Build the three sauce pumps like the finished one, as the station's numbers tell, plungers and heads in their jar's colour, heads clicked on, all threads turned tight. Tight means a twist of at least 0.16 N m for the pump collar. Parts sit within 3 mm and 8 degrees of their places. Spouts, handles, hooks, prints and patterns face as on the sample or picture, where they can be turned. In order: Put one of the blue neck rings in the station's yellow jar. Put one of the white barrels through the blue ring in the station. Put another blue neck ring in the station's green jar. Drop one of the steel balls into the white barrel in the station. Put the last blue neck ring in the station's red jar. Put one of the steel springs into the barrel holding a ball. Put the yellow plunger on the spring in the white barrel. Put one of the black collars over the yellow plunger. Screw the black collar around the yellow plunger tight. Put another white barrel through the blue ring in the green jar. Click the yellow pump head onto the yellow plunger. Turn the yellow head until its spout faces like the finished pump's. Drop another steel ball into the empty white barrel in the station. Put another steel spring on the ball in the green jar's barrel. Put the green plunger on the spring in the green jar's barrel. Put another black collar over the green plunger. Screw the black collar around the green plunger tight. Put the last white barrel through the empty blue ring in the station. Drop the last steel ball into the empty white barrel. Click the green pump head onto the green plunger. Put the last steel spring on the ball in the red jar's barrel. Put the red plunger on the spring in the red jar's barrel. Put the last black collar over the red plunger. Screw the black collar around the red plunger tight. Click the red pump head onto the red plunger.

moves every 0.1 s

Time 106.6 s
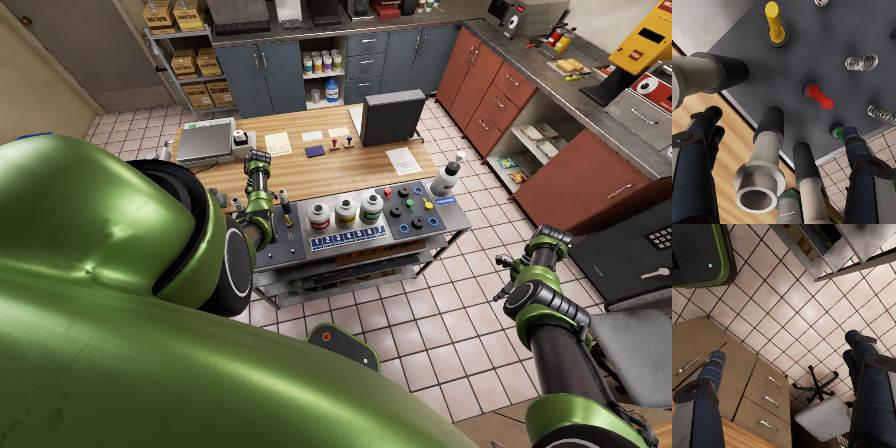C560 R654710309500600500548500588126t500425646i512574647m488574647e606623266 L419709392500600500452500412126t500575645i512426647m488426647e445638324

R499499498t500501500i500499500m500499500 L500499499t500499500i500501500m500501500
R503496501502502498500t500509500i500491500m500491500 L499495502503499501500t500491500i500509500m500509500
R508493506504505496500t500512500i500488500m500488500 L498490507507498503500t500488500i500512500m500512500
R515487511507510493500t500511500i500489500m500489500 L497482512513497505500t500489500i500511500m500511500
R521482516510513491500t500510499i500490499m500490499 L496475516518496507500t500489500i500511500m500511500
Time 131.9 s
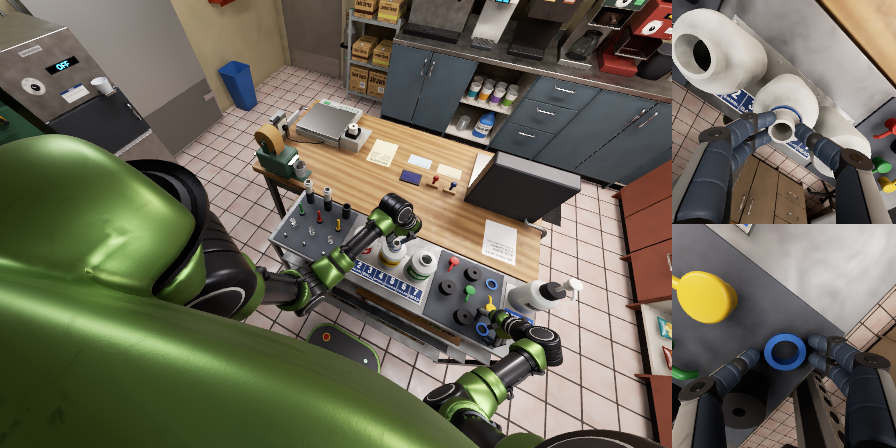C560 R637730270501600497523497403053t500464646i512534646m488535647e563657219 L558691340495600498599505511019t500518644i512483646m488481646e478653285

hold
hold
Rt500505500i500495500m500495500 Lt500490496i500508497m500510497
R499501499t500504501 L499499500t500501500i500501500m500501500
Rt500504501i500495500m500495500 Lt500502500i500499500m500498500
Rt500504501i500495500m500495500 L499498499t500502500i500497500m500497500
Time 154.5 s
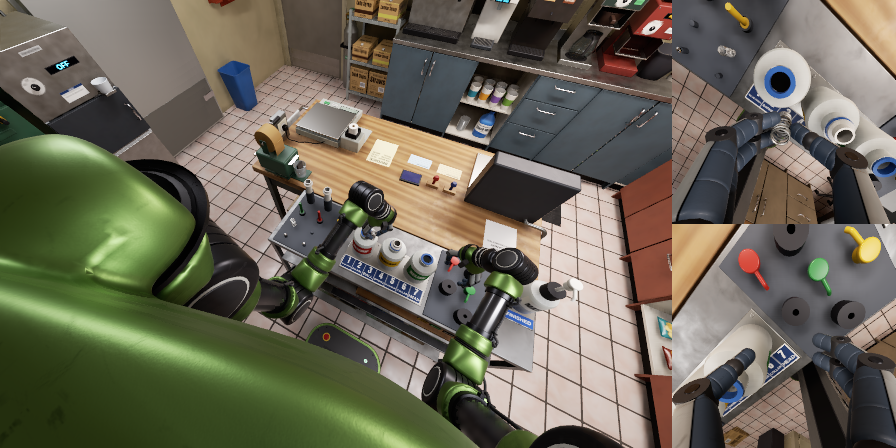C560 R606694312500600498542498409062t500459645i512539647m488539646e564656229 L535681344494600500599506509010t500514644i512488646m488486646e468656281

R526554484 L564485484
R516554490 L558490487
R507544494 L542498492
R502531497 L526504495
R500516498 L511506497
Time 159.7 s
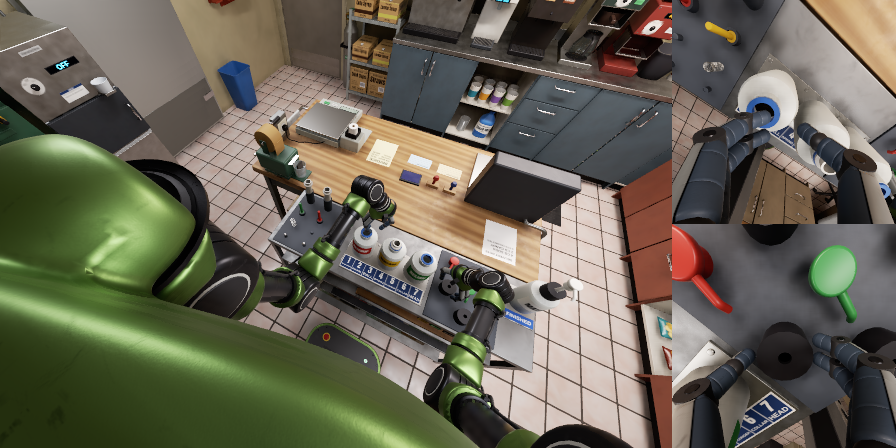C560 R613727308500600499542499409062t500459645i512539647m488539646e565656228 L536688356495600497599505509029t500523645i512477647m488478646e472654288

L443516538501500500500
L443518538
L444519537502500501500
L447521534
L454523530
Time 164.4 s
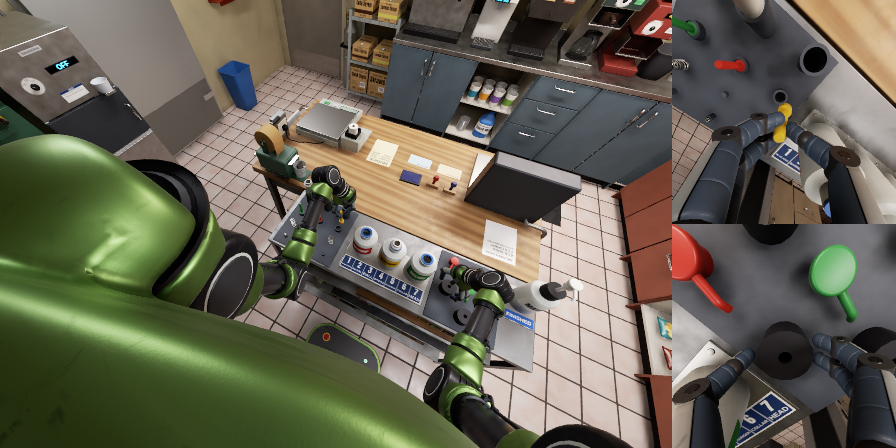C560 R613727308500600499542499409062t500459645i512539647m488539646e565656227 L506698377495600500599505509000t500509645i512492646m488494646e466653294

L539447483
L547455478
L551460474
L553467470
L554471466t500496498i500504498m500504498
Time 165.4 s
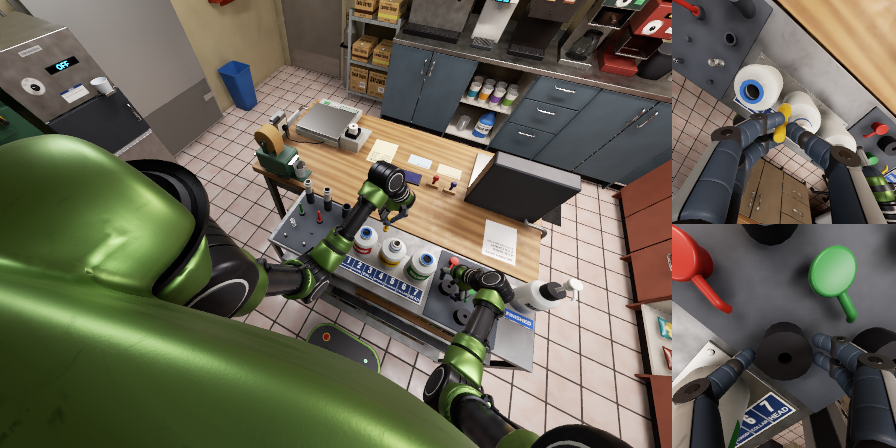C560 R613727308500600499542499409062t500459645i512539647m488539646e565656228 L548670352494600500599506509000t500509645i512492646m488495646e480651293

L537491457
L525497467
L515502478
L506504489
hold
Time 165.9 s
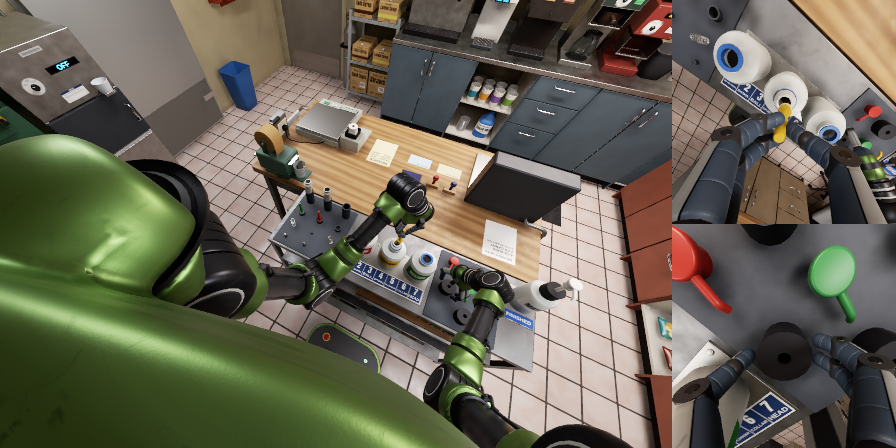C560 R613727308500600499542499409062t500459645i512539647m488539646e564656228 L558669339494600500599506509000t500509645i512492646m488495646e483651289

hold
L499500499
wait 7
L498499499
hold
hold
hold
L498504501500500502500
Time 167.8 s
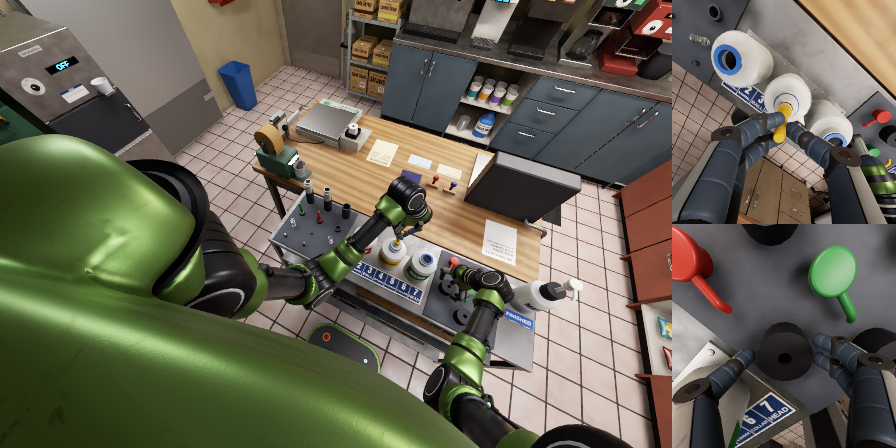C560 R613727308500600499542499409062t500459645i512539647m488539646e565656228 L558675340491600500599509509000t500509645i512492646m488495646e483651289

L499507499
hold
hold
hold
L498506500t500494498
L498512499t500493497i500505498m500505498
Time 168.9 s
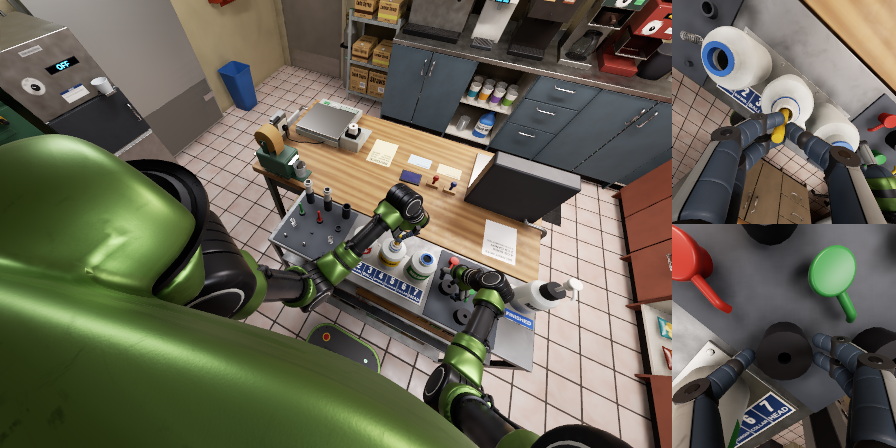C560 R613727308500600499542499409062t500459645i512539647m488539646e565656228 L558681340491600500599509509000t500508644i512492646m488496646e482652288

L499502499
hold
L499501499
Rt500505500i500495500m500495500 Lt500496499i500504499m500502499
R499500499 L499501499t500506501i500495500m500492501
Rt500505500i500495500m500495500 Lt500516501i500485500m500482501
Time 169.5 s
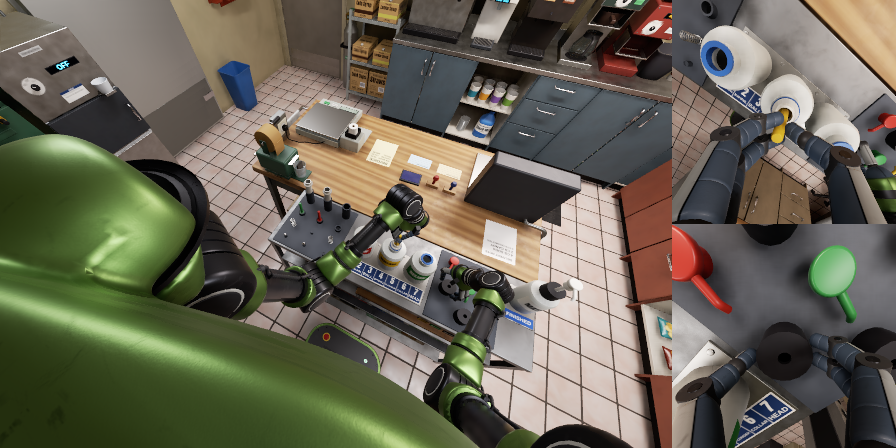C560 R613727308500600499542499409056t500462645i512536647m488536646e565656228 L558681340491600500599509509000t500509644i512491646m488495646e482652287

Rt500505500i500495500m500495500 Lt500519501i500482500m500479501
R499500500t500505500i500495500m500495500 Li500483501m500479501
Rt500501500i500499500m500499500 Li500487500m500482500
R499497500t500506499i500495499m500496499 L498497500i500491500m500486500
R499491499t500513497i500491498m500491498 L499490500i500497500m500495500
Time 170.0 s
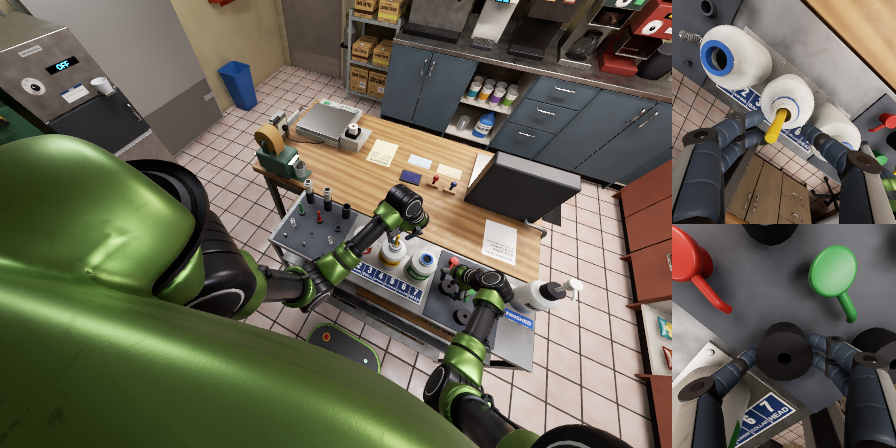C560 R613727308500600499542499409052t500464645i512534647m488534647e565656228 L558681340491600500599509509041t500527645i512470646m488469646e481652287

R499479499500498500500t500517496i500487498m500487498 L498480501i500502500m500503500
R498465500500494499500 L497470501i500504500m500506500
R496452501500490500500t500516496i500486497m500486497 L489471509
R492442503500487500500 L477482521
R487437505500485500500 L464494534
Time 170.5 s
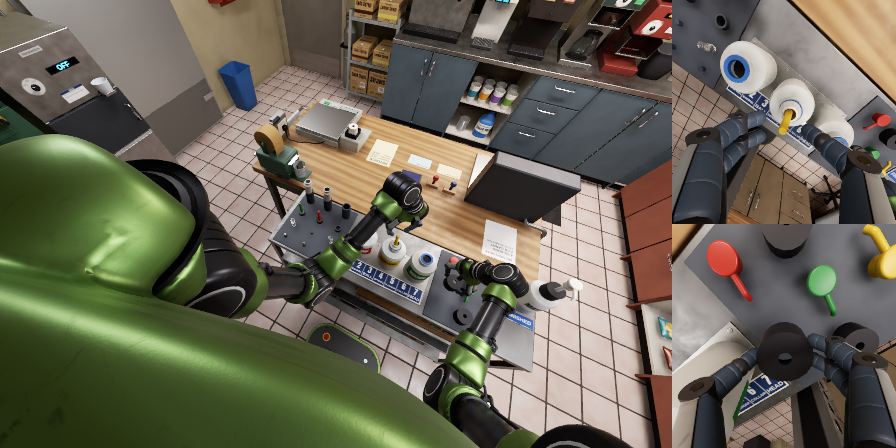C560 R611710309501600499552499415049t500466645i512533646m488533646e564656228 L554672344491600500599509509038t500528645i512473646m488473646e483651290

R481436508500484500500 L455502544499500499500i500501500
R475438511499483500500 L450506549
R470441515499483500500 L448508550
R464446517499483500500 L448509550
R459450519500484500500 L448509550
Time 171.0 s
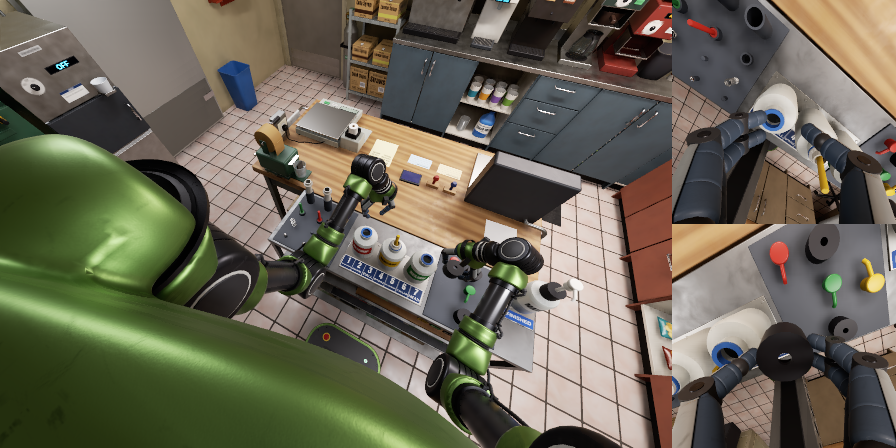C560 R600685314502600499571498430049t500466645i512533646m488533646e566655233 L534675365492600499599508509037t500528645i512473646m488473646e477651296

R455455521500484501500 L448509551501501500500
R451460523500484501500 L448509550
R448465525500483501500 L448510550
R446469526500484500500 L448510550
R447473525500484500500 L448511550500500499500
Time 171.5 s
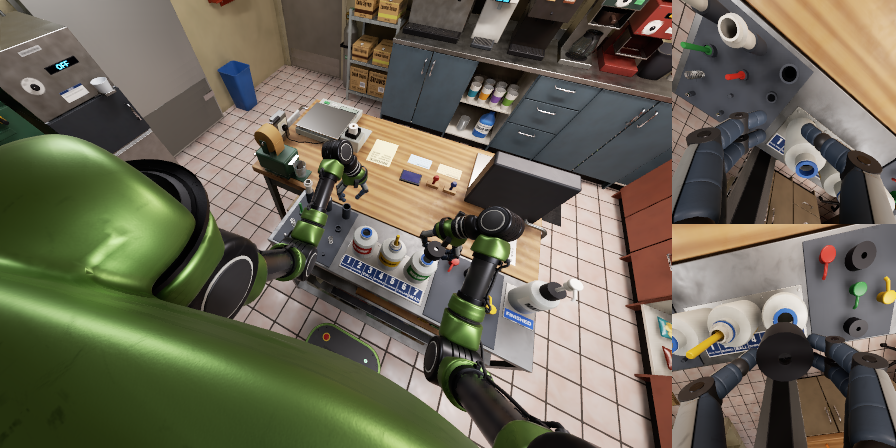C560 R580669325502600499585498448049t500466645i512533646m488533646e566652243 L512679386493600499599507508037t500528645i512473646m488473646e472648306

R451479523500486501500 L448511550
R461487518500489501500 L450512548
R473496512500493501500 L453512545
R485501506500496501500 L462512537
L474511525
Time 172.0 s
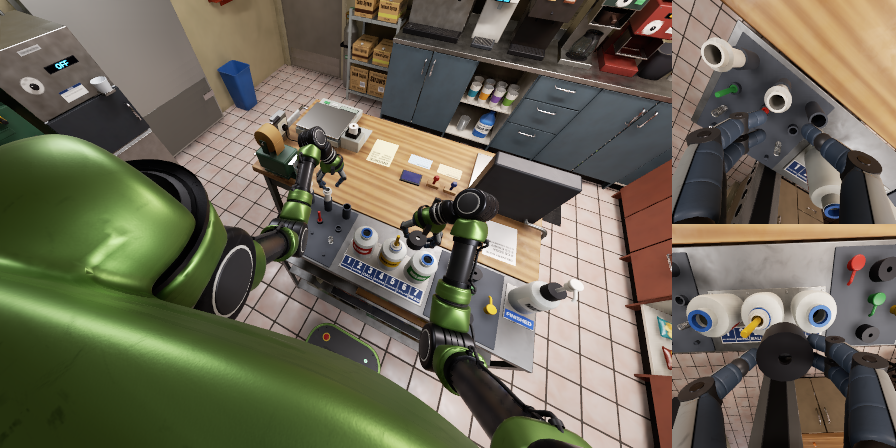C560 R567666331501600499591498459049t500466645i512533646m488533646e564650250 L494684404494600499599506508037t500528645i512473646m488473646e466642318

L486509513
L494504504
L498501500
hold
hold
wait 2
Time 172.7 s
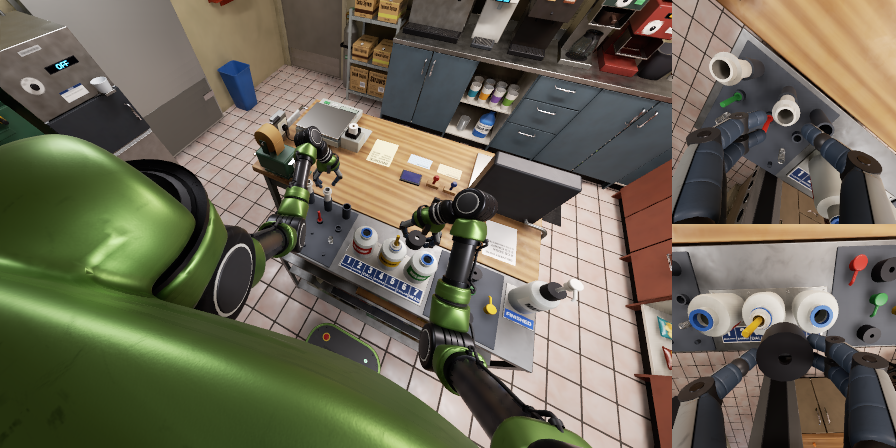C560 R566666331501600499592499460049t500466645i512533646m488533646e563650250 L490687408493600499599507508037t500528645i512473646m488473646e465640321

R501500498 L501499498
L502499498
hold
hold
R501499498
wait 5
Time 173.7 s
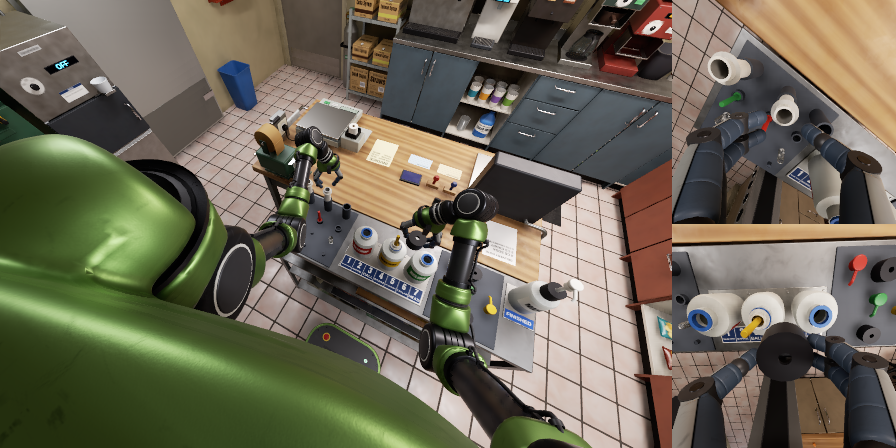C560 R567666331501600499592499460049t500466645i512533646m488533646e563650250 L491687408493600499599507508037t500528645i512473646m488473646e465640321

R494500502 L500503498
R487501507500500499500 L500509498
R476503516 L499517498500501499500
R470506521 L499522498
R473517519 L499521499
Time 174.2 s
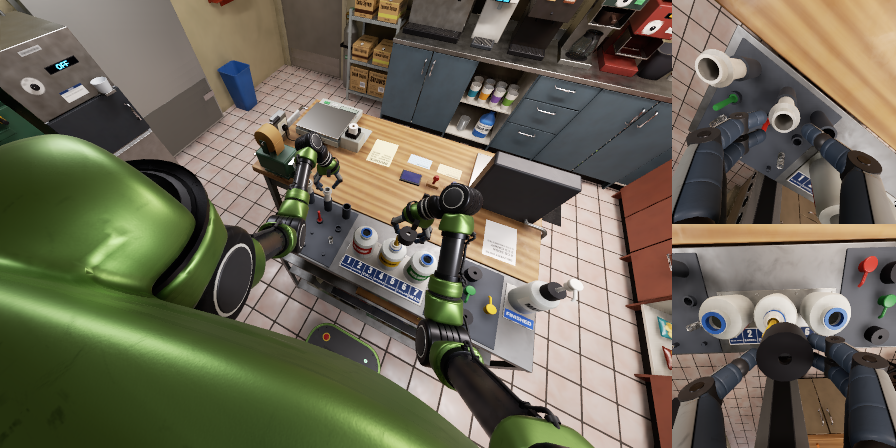C560 R559668337502600499592498460049t500466645i512533646m488533646e561649253 L491693408494600499600506508037t500528645i512473646m488473646e465640321

R481527512 L500517499
R490530505501500500500
R497527500
R500522498
R500517498 L500499498
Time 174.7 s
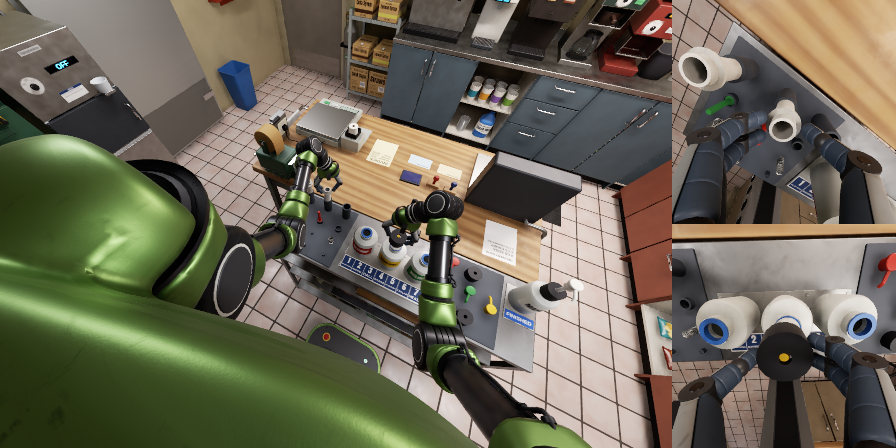C560 R555678339502600499592498460049t500466645i512533646m488533646e559650251 L491696408494600499600506507037t500528645i512473646m488473646e465641320

R500510499
hold
hold
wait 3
L501499498
L501499498
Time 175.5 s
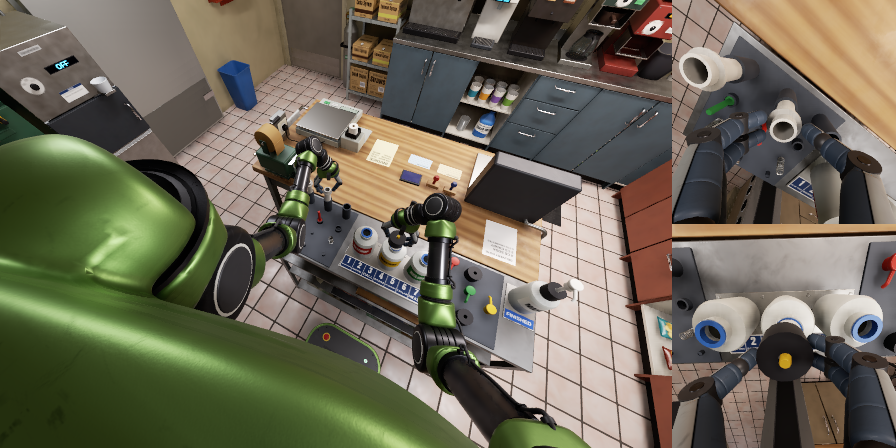C560 R555681339502600500592498460049t500466645i512533646m488533646e559650250 L491696408494600499600506507037t500528645i512473646m488473646e465641321

hold
L501499498
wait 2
R501501498500496500500
R502504498500491500500
R504507498500485500500
R505510498500480500500
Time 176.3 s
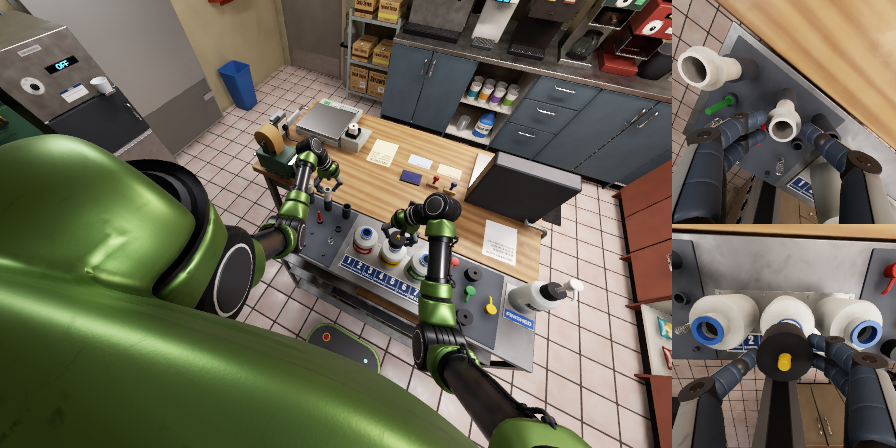C560 R556682339502600500594498465049t500466645i512533646m488533646e560650251 L491696408494600499600506507037t500528645i512473646m488473646e465641320

R505512498500477500500
R505513498500476500500
R504512498500477500500
R503510498500479500500
R501508498500483500500
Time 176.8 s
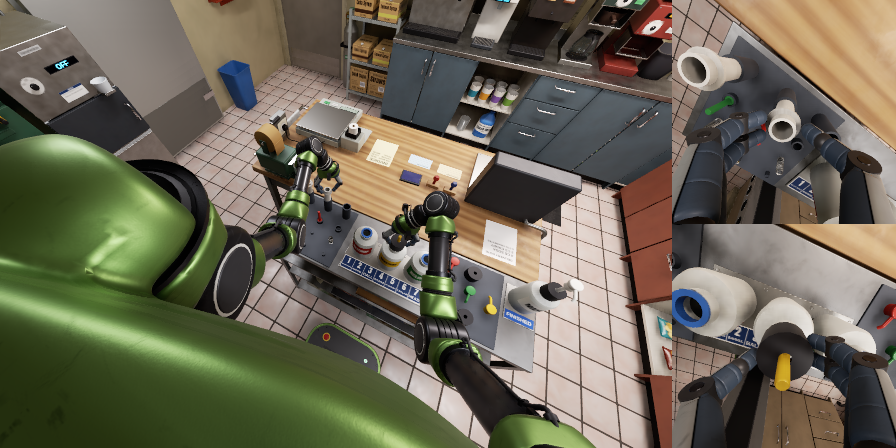C560 R558688339502600500600498500049t500466645i512533646m488533646e561648254 L491696407494600499600506507037t500528645i512473646m488473646e465641320

R501507498500488500500
R500508498500493500500
R500508498
R500507498
hold
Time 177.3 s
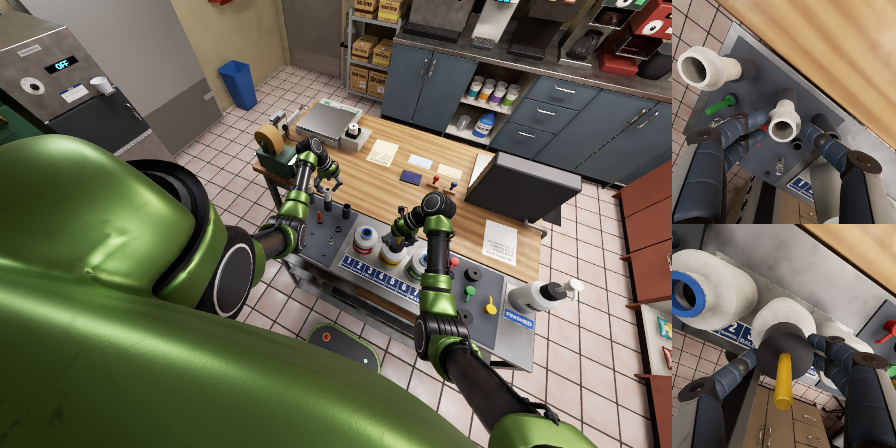C560 R558691339502600500599498511049t500466645i512533646m488533646e561648256 L491696407494600499600506507037t500528645i512473646m488473646e465641320

hold
hold
R501501498500517500500
R501501498501534500500
R501501498501547500500
R501501498502551501500
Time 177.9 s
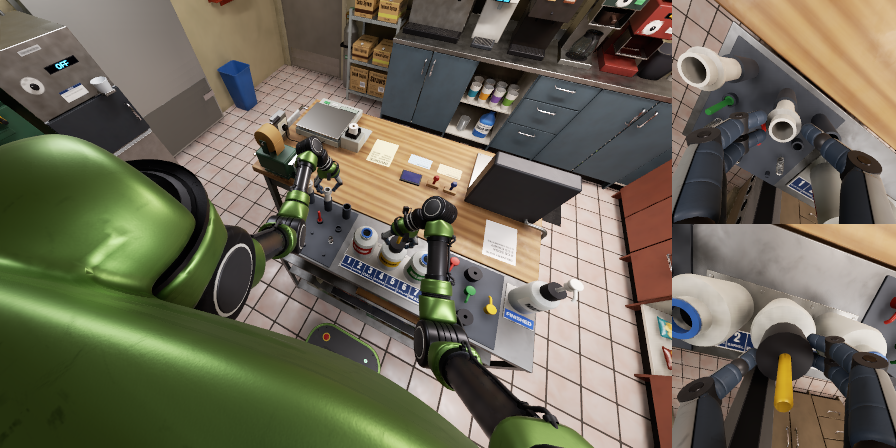C560 R558691339503600500599497490049t500466644i512533646m488533646e560650251 L491696407494600499600506507037t500528645i512473646m488473646e465641320

R500501498502553501500
R500501498502553501500
R500501498501553501500
R500501498501553501500
R500500498502553500500
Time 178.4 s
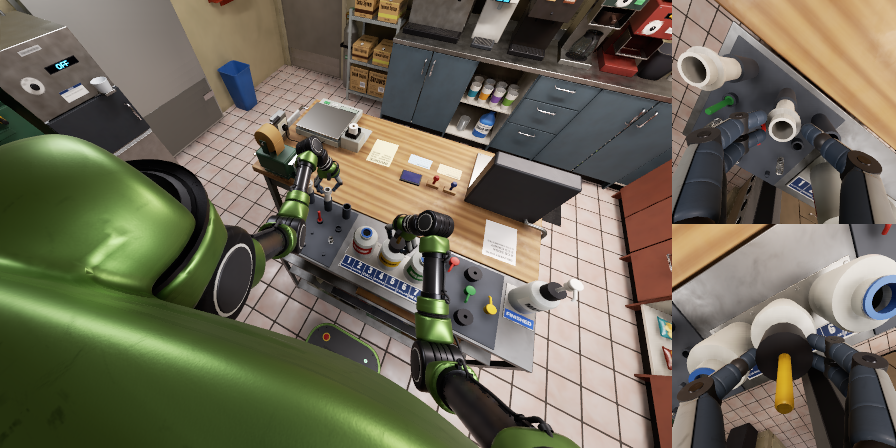C560 R558691339502600500560498420049t500466644i512532646m488532646e558654241 L491696408494600499600506507037t500528645i512473646m488473646e465641321

R500500498502551500500
R500500498502536500500
R500500498502520500500
hold
hold
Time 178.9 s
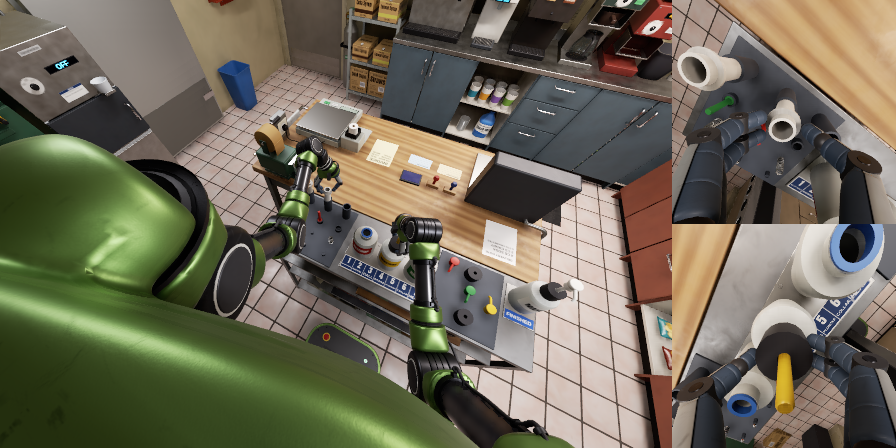C560 R558691339502600500518500402049t500466644i512532646m488532646e556655237 L491696408494600499600506507037t500528645i512473646m488473646e465641321

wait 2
Rt500508499i500493499m500494499
R500499498t500499500i500499500m500499500
Rt500499500i500502500m500501500
Rt500498500i500503500m500503500
Rt500497500i500504500m500504500
Rt500493500i500509500m500509500
R500494498500498501500t500484500i500516500m500516500
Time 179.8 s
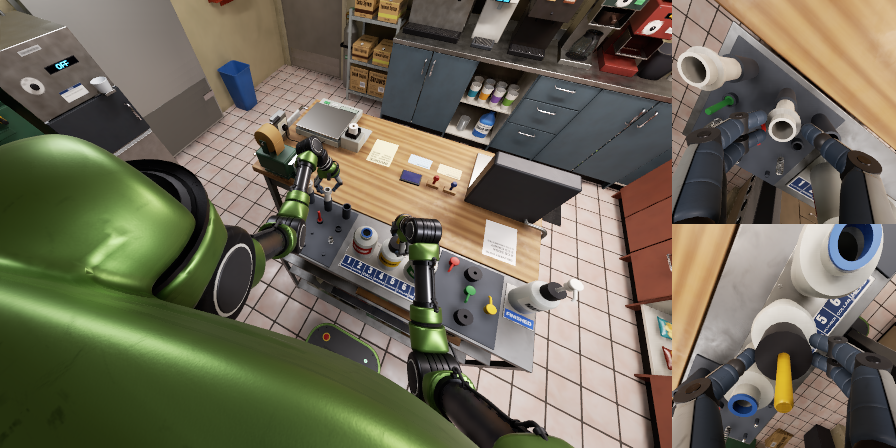C560 R558691339503600501517500401056t500462645i512536646m488535646e556655236 L491696408494600499600506507037t500528645i512473646m488473646e465641320

R500488498500495501500t500478500i500523500m500523500
R501482496500492501500t500482500i500519500m500519500
R502480492500490501500t500490500m500512500
R502485481500487501500
R502492470500485501500
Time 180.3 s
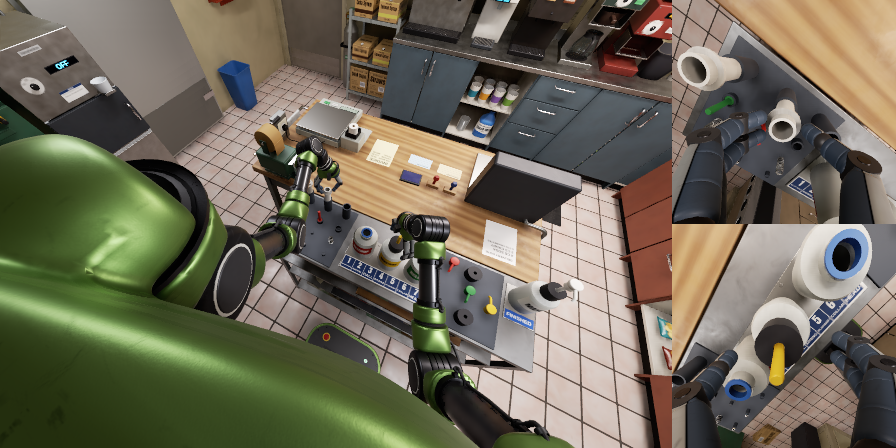C560 R558685337501600501528500404103t500439645i512560647m488560646e556655236 L491696408494600499600506507037t500528645i512473646m488473646e465641320

R502499465499486501500
R503503468499489501500
R502506478
R501508487
R501506495500499500500
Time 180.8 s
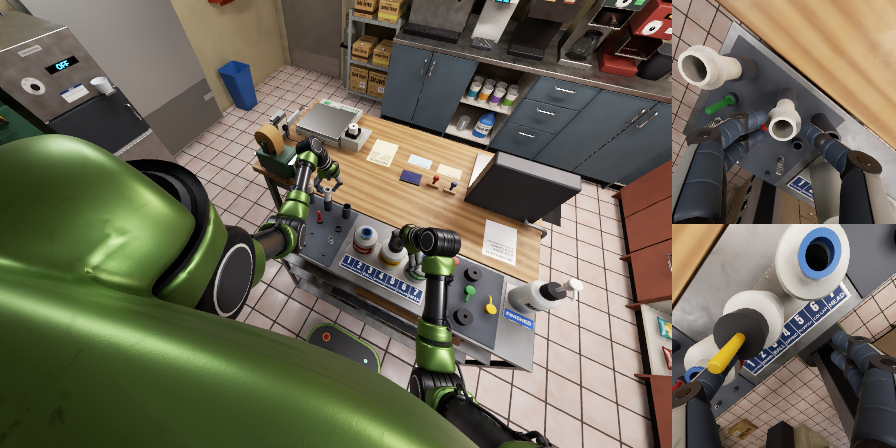C560 R559686326500600500541500409104t500439645i512560647m488560646e556656228 L491696408494600499600506507037t500528645i512473646m488473646e465641321

R500504498
Rt500500501
hold
hold
hold
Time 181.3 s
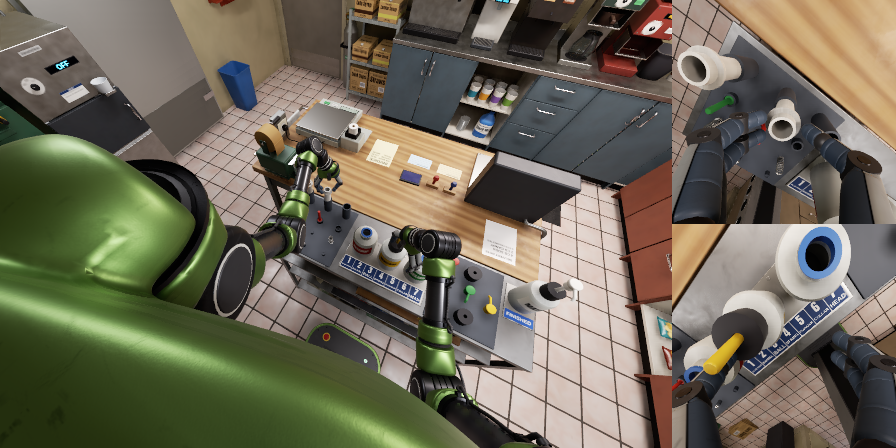C560 R559687326500600502541502409105t500438646i512560647m488560646e556657227 L491696408494600499600506507037t500528645i512473646m488473646e465641321

R502503504
R505503510
R509504513
R513504512
R516504508
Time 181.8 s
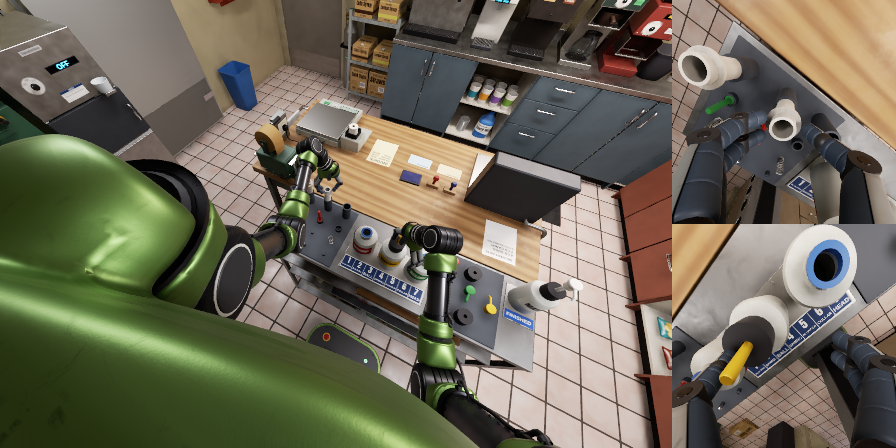C560 R561687330499600502542502409104t500439646i512560647m488560646e557656231 L491696408494600499600506507037t500528645i512473646m488473646e465641321

R518504504
R518503499t500501500
R519502494
R517502489
R514502485t500505501
